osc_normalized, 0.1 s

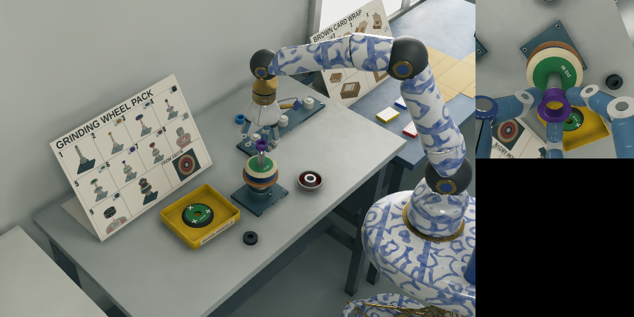R 535 23 1055, 0 0 -100, -6 100 0, 28, tips 0 -22 146, 18 11 146, -20 12 146. Base. Camera 155 1184 2140, 26 -68 -68, -93 -36 0

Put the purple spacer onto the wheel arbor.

[0.003, 0.000, -0.002, 0.000, 0.000, 0.000, 0.81, 0.000, 0.000, 0.000, 0.000, 0.000, 0.000, 0.000, 0.000, 0.000, 0.000, 0.000, 0.000]
